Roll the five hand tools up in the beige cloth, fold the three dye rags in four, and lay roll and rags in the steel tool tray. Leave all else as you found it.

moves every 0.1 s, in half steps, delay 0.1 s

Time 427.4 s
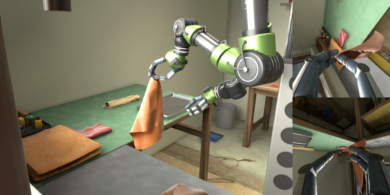C518 R549608534417555500503505400039t500471645i512528647m488528647e643533574 L509562510429566526562575477000t500497642i512486645m488483646e579537428

R495510475493502510500 L552500562501506498500
R496508481494502508500 L541500550499504497500
R497506486 L529500535499504497500
L516500519
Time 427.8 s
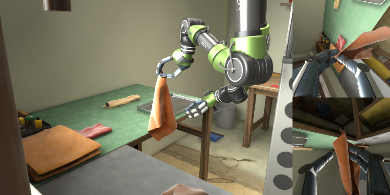C518 R548610530414550499501501400039t500471645i512528647m488528647e639535572 L517562520430566528561575475000t500497642i512486645m488483646e573539431

L509500508
hold
hold
hold
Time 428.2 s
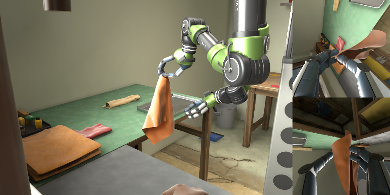C518 R548610530413550499501500400039t500471645i512528647m488528647e638535571 L518563522431567528562575475000t500497642i512486645m488483646e572539433

hold
hold
hold
hold
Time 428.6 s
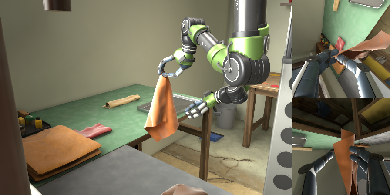C518 R548610530413550499501500400039t500471645i512528647m488528647e638535571 L518563522431567528562574475000t500497642i512486645m488483646e572539433

hold
hold
hold
hold
